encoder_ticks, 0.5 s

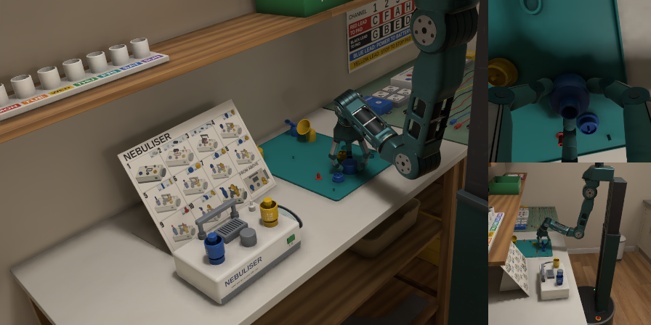R joints 2 4 109 -24 -81 -145, 450 -54 30, 0 0 -100, -77 64 0, 49, tips 0 -33 152, 28 16 153, -28 16 152. Torso joints 711. Base. Camera -641 886 827, 78 -41 -47, -52 -84 -13
2066,2098,3291,1779,1129,397,49,0,-33,152,28,16,153,-28,16,152,711,0,0,2048

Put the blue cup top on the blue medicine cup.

2066,2097,3289,1779,1131,397,31,0,-23,149,14,8,147,-15,9,147,711,0,0,2048
